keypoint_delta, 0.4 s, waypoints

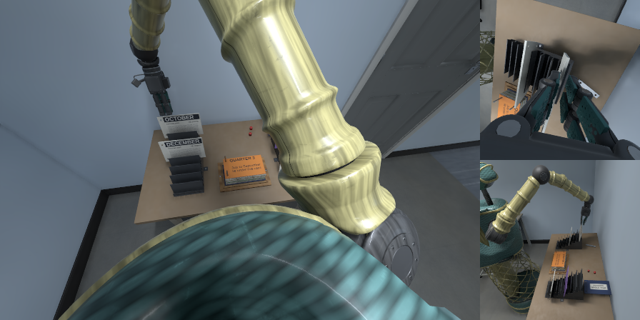R -331 466 614, 4 97 -24, -16 24 96, 13. Base. Head -30 54. Camera 1477, 0 81 59, 100 0 0

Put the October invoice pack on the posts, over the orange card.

R500520495 B500500500 E500500
